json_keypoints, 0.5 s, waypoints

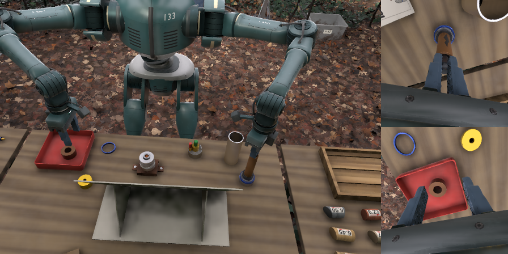R 450 -233 928, 0 1 -100, 100 -8 0, 55. L 477 365 925, -1 1 -100, -84 54 1, 10. Base. Camera 1048 154 1633, -69 0 -73, -4 100 4
{"right": {"points": [449.5, -234.3, 1047.9, 413.0, -229.9, 927.7, 487.2, -235.9, 928.0]}, "left": {"points": [478.1, 364.4, 1045.3, 464.4, 373.2, 925.5, 489.1, 357.1, 925.1]}, "base": [0.0, 0.0, 0.000]}

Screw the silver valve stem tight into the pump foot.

{"right": {"points": [450.9, -234.8, 1048.1, 413.6, -231.0, 928.2, 487.9, -236.5, 928.0]}, "left": {"points": [476.9, 359.2, 1063.3, 467.9, 364.8, 943.3, 484.6, 353.8, 943.2]}, "base": [0.1, -0.2, 0.001]}
